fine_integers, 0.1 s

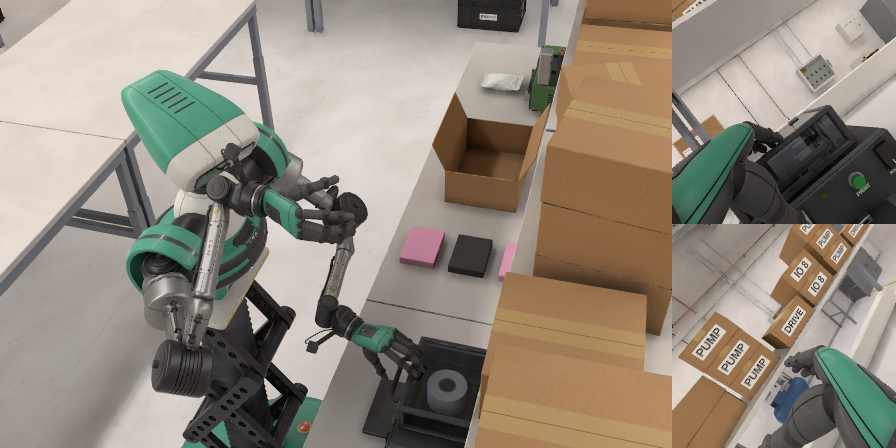R 414 -197 688, 85 53 0, 53 -85 -1, 96, tips 15 -12 123, 21 106 124, 4 106 125, -13 107 122, -28 104 102. L 489 -121 134, 64 -19 -74, -72 20 -67, 96, tips 15 12 123, 21 -107 124, 4 -108 125, -13 -107 122, -28 -104 102. Camera 820 -1192 1553, -29 70 -65, 94 33 -7
41360,-19734,68754,-19016,-5382,-19067,9600,1492,-1201,12307,2112,10563,12425,393,10631,12533,-1256,10666,12163,-2814,10435,10223,48896,-12089,13425,-15596,20697,-7942,9600,1505,1205,12306,2090,-10666,12384,396,-10815,12480,-1255,-10690,12155,-2813,-10441,10220

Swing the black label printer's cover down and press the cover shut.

41416,-19756,68727,-19019,-5380,-19064,9600,1492,-1200,12307,2112,10562,12425,393,10631,12533,-1256,10666,12164,-2814,10435,10224,48891,-12084,12088,-15628,20747,-7855,9232,1502,1195,12310,2112,-10563,12425,398,-10616,12531,-1257,-10692,12153,-2814,-10438,10221
